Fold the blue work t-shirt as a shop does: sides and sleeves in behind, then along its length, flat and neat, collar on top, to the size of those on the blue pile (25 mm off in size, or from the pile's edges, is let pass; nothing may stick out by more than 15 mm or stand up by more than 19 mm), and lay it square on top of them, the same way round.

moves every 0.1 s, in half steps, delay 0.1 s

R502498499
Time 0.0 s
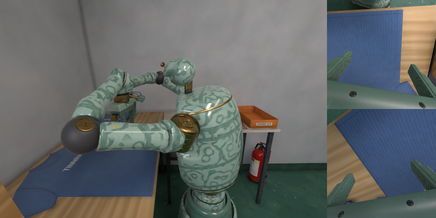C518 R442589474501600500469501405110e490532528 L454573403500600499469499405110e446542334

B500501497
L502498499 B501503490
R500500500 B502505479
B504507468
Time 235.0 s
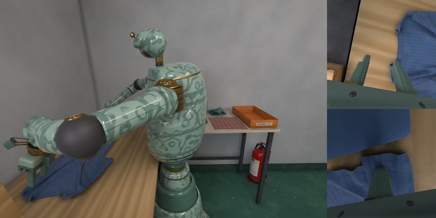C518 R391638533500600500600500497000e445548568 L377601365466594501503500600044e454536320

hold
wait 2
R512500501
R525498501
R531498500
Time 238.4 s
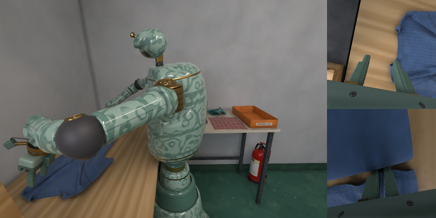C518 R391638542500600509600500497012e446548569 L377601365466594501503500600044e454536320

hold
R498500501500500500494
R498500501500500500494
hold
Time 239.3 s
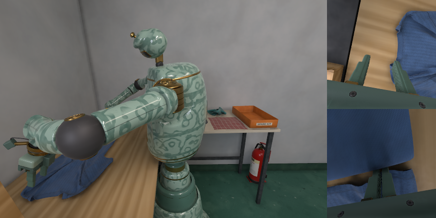C518 R391638542501600509600499497005e446548568 L377601365466594501503500600044e454536320

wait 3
R498502501
hold
hold
R500500500
hold
hold
R499488498
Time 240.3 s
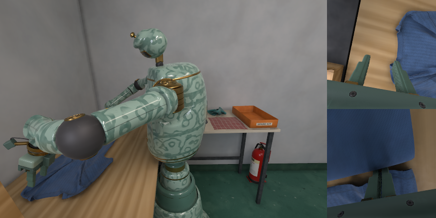C518 R390638542501600509600499497005e445548568 L377601365466594501503500600044e454536320

R498476496
R497468495
R498470496
R499480498
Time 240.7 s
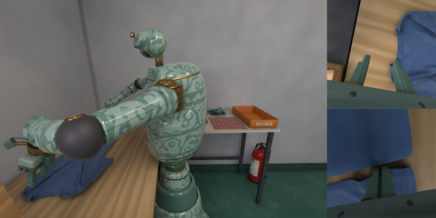C518 R390635542501600509600500497005e446547569 L377601365466594501503500600044e454536320

R502492499
hold
hold
R500500500
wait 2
R508490498
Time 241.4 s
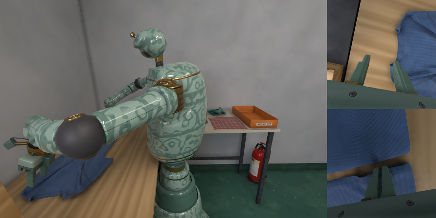C518 R390632541501600509600499497005e446546569 L377601365466594501503500600044e454536320

R517480498498500501500
R528468497496500502500
R538462495494500501500
R546462493491500500500
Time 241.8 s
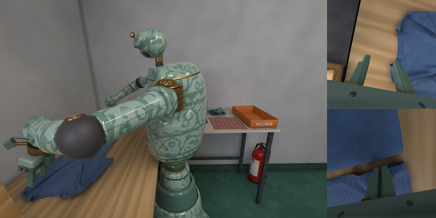C518 R393628541500600508600500497005e449544571 L377601365466594501503500600044e454536320

R548464494491500500500
R545472496491500500500
R537482497493500499500
R521492498
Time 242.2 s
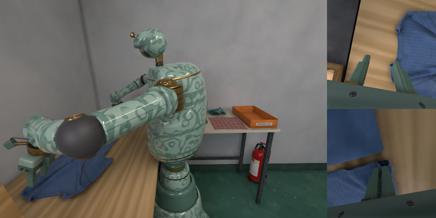C518 R402621540499600502600501497005e459539576 L377601365466594501503500600044e454536320

R509496500
hold
hold
hold
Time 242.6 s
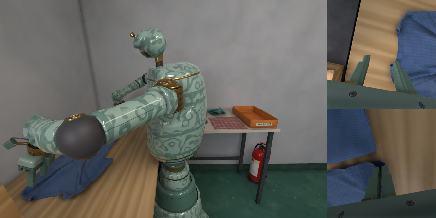C518 R405620540500600500600500497005e461538577 L377601365466594501503500600044e454536320

hold
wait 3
R491500500
R479500499
R466504499
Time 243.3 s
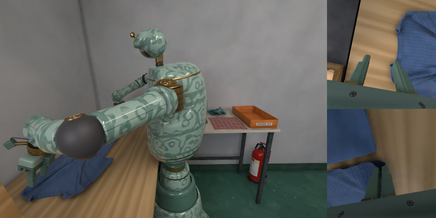C518 R404620540500600500600500497005e461538577 L377601365466594501503500600044e454536320

R455510500
R450516498
R448524499e456512479
R453534499
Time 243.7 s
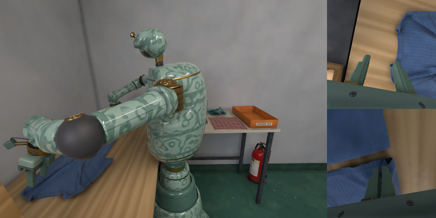C518 R396622539501600500600499497005e454541574 L377601365466594501503500600044e454536320

R454540498
R463544498
R470540499
R481532498
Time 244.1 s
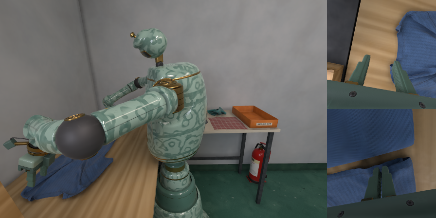C518 R386631539501600500600499497005e445545569 L377601365466594501503500600044e454536320

R488522499
R495510498
hold
hold
